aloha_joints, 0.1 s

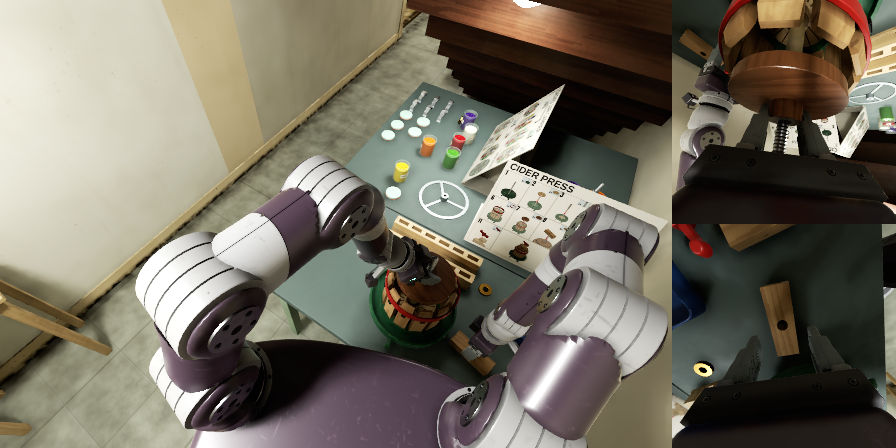R joints 27 59 32 102 0 -12 -79, 301 -311 73, -1 0 -100, -79 61 1, 64. L joints -34 20 60 80 -57 -29 26, 397 -143 259, 23 -64 -74, 93 36 -2, 40. Torso joints 882. Base. Camera 13 12 967, 56 11 -82, 19 -98 0
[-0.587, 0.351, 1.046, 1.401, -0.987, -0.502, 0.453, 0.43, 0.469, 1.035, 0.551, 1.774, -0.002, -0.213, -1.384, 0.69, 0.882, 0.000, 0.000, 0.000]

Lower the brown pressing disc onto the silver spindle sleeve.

[-0.588, 0.397, 1.083, 1.347, -0.938, -0.517, 0.399, 0.32, 0.470, 1.035, 0.552, 1.774, -0.003, -0.213, -1.384, 0.69, 0.882, 0.000, 0.000, 0.001]
